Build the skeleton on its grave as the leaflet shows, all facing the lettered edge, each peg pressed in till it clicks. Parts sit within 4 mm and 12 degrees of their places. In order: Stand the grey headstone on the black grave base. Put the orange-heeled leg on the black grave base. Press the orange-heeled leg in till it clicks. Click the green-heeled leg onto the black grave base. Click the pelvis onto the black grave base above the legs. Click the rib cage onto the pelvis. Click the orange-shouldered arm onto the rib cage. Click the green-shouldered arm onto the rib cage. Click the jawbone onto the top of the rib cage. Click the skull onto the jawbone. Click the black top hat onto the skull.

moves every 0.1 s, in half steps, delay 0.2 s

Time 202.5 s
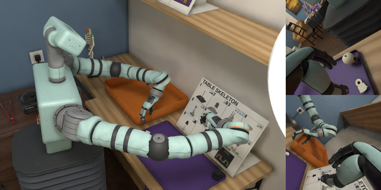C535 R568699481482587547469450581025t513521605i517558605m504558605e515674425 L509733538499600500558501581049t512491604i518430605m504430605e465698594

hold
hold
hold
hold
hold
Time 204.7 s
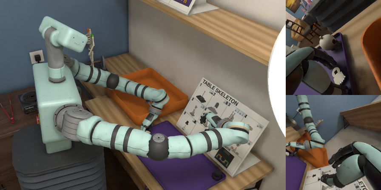C535 R568699481482587547469450581025t513521605i517558605m504558605e515674425 L509760538500600499558501582049t512492604i518430605m504430605e461713588

hold
Li500505500m500505500
Lt500495500i500505500m500505500
Li500505500m500505500
Lt500496500i500505500m500505500
Lt500496500i500505500m500505500
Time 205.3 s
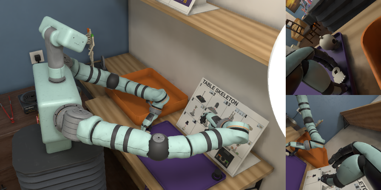C535 R568699481482587547469450581025t513521605i517558605m504558605e515674425 L509760538500600500558500582038t513487605i518437605m504437605e461713588

Lt500495500i500505500m500505500
Lt500495500i500506500m500505500
Lt500498500i500501500m500501500
Lt500493499i500504499m500501499
Lt501488498i499506498m500502499
Lt501486497i499508497m500504498
Li499507498
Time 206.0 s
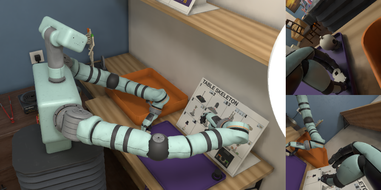C535 R568699481482587547469450581025t513521605i517558605m504558605e515674425 L509760538500600500558500582030t513485605i518442606m504442605e461713588

Lt501486497i500509498m500505499
hold
hold
hold
L493486498
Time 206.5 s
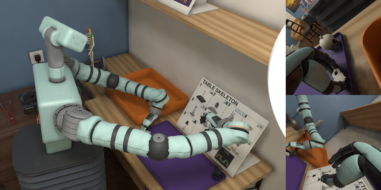C535 R568699481482587547469450581025t513521605i517558605m504558605e515674425 L509760538500600500558500582028t513484604i518443605m503443605e461713588

L489470494500498500500
L482448495500492500500
L473432500499484501500
L461424516499472501500
L452422530500462500500
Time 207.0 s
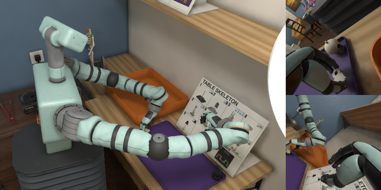C535 R568699481482587547469450581025t513521605i517558605m504558605e515674425 L507752537500600500554500584028t513484604i518443605m503443605e459710594

L445428544499458501500
L442434555499456501500e435482577
L440438562499458501500e428480573
L441442566500462503500
L441446569500464503500
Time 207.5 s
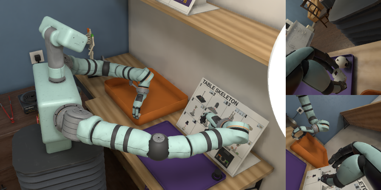C535 R568699481482587547469450581025t513521605i517558605m504558605e515674425 L493733548502600500519500598028t513484604i518443605m503443605e443704617

L441448572499466501500
L441450575499468501500
L439452576500470503500
L441454578500470503500e392450533
L441456580500468503500
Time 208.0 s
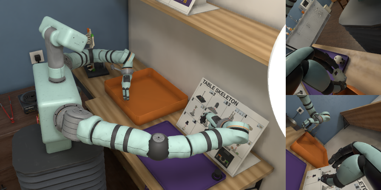C535 R568699481482587547469450581025t513521605i517558605m504558605e515674425 L480720566502600500489500599028t513484604i518443605m503443605e422695631

L441458580500470503500
L442460582500470503500
Re501498504 L442460582501470501500e388426483
Re501498504 L442462579501472501500e408472478
Re501498504 L445462579501474501500e427518479
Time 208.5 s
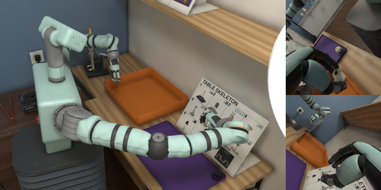C535 R567699481482587547469450581025t513521605i517558605m504558605e515674425 L463707591501600500457501590028t513484604i518443605m503443605e383673635

L445464585501472501500
L443466586501472501500
L443464586501472501500
L443464586501472501500
L445466585501470504500
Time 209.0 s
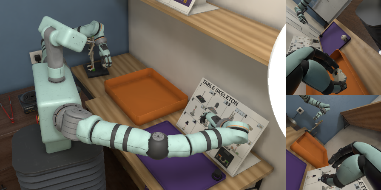C535 R567699481482587547469450581025t513521605i517558605m504558605e516674426 L450699612502600500437501578028t513484604i518443605m503443605e368680630

L446468586501470504500
L447470588501470501500
L447470588501470501500
L449470589501468501500
L450472591501468501500
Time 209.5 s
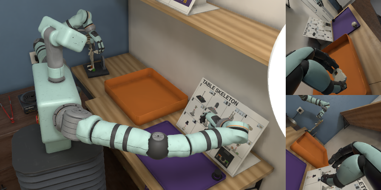C535 R567699481482587547469450581025t513521605i517558605m504558605e516674426 L434690639501600500416501554028t513484604i518443605m503443605e359681625

L450472591503466500500
L450474591504464502500
L453476591503464503500
L457478593501460501500t500487498m501506498
L461480594503458500500
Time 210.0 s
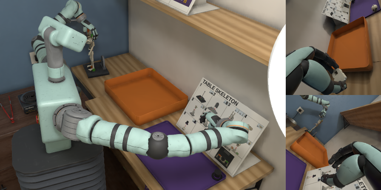C535 R567699482482587547469450581025t513521605i517558605m504558605e516674426 L423683662501600500404501529028t513484604i518443605m503443605e358677626

L465484593503454500500
L473488586503452500500
L483494577504456502500
L494498568504460502500
L503502551503470500500
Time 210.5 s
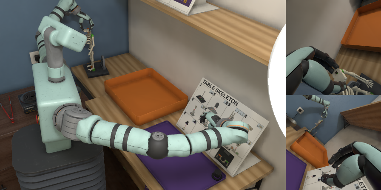C535 R567699482482587547469450581025t513521605i517558605m504558605e516674426 L413680690501600500401501484028t512484605i518443605m504443605e367667629

L508506536503482500500
L507504523503490500500
L505502512
L503498503503498500500
L499496499t502486497i499508498m500505498
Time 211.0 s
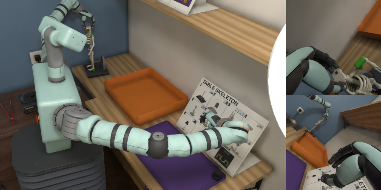C535 R567699482482587546469450581025t513521605i517558605m504558605e516674426 L415681701500600500406500465028t512484605i518443605m504443605e373662630

hold
hold
hold
hold
L500496494
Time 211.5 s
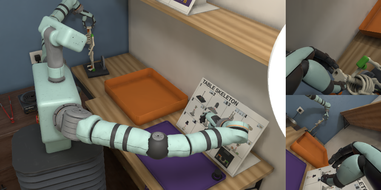C535 R567699482482587547469450581025t513521605i517558605m504558605e516674426 L415682702500600501406501465028t513484605i518443605m504443605e373662630

L500496492
L498496491
hold
L499496496
hold
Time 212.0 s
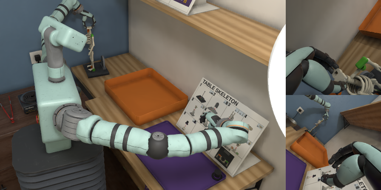C535 R567699482482587547469450581025t513521605i517558605m504558605e516674426 L416682701500600502406501465028t513484605i518443605m504443605e372662630

hold
L496498496
hold
L493498495
L493500495
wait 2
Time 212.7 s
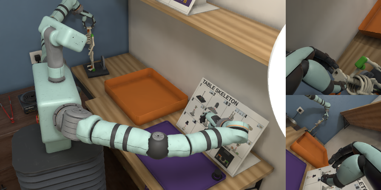C535 R567699482482587547469450581025t513521605i517558605m504558605e516674426 L415682701500600502406501465028t513484605i518443605m504443605e372663630

hold
L499498496500502500500
L499500496
L499502496
L499504496
L499506496
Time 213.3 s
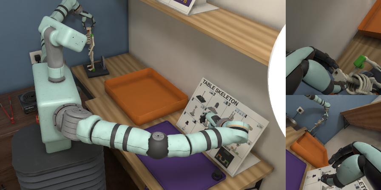C535 R567699482482587547469450581025t513521605i517558605m504558605e516674426 L415683701500600501406501465028t513484605i518443605m504443605e371664630

L499506496
L497508497
L497510497t500486497
L500508497
L500504497
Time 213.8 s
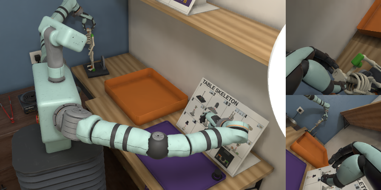C535 R567699482482587547469450581025t513521605i517558605m504558605e516674426 L415685701500600501406501465028t513484605i518443605m504443605e370666630

hold
hold
hold
Lt500493499i500504499m500502499
Lt500499500i500500501m500501500
Lt500501500i500499500m500499500
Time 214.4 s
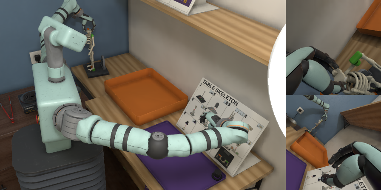C535 R567699482482587547469450581025t513521605i517558605m504558605e516674426 L415687701500600501406501465029t513484605i518443605m504443605e370667630

Lt500501500i500498500m500498500
Lt500502500m500497500
Lt500502500i500497500m500497500
Lt500508500i500490500m500490500
Lt500506500
Lt500502500m500493500
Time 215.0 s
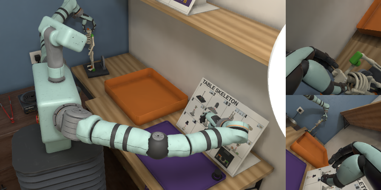C535 R567699482482587547469450581025t513521605i517558605m504558605e516674426 L415687701500600501406501465036t512488605i518439606m503439605e370667630

hold
L499496493
L502496487
L508494476t500504500i499495500m500495500
L513492461t500508500i499491500m500491500
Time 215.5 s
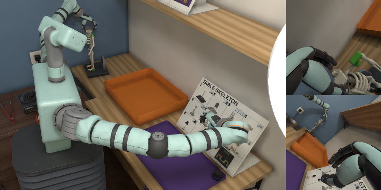C535 R567699482482587547469450581025t513521605i517558605m504558605e516674426 L415687701500600501406501465048t512491605i518431606m503431605e369667630

L525490447499502499500
L543492440497504494500
L558496439495506491500
L572498443494508487500
L581500446492510483500
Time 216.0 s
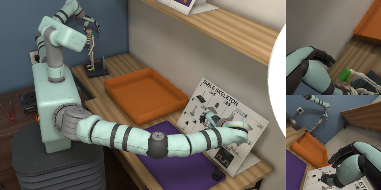C535 R567698482482587547469450581025t513521605i517558605m504558605e516674426 L422686690502600501406502467064t512499605i517422606m503422605e363672628

L585504448491510481500
L588504448490512480500
L588504445490512480500e518502508
L584506443491512478500e514504506
L581506443490514477500
